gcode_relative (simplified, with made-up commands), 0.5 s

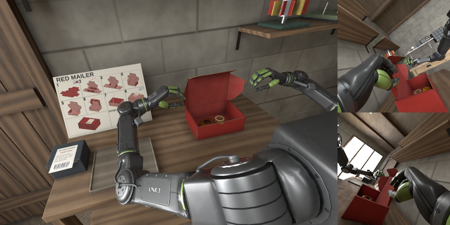R 494 -181 1013, 5 88 -46, 10 46 88, 13, tips 15 32 124, 21 61 125, 4 61 125, -12 61 122, -27 63 109. L 505 173 1015, 0 -88 -47, -7 47 -88, 14, tips 15 -32 124, 21 -61 125, 4 -62 125, -12 -61 121, -28 -63 109. Base. Camera -64 351 1379, 80 -17 -57, -26 -96 -8

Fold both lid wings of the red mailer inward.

T1 G91 G1 X19.3 Y1.6 Z3.4 A0.6 B17.1 C-7.8 S20.3
T1 M100 (thumb) -0.1 -1.9 0.0
T1 M100 (index) 0.0 2.0 0.0
T1 M100 (middle) 0.0 2.0 0.0
T1 M100 (ring) 0.0 2.0 0.0
T1 M100 (little) 0.1 2.6 -0.1
T2 G91 G1 X19.0 Y-2.7 Z2.8 A0.7 B17.1 C8.1 S20.2
T2 M100 (thumb) -0.1 2.2 0.2
T2 M100 (index) 0.0 -2.0 0.0
T2 M100 (middle) 0.0 -2.4 0.2
T2 M100 (ring) 0.0 -2.0 0.0
T2 M100 (little) 0.0 -1.9 0.0
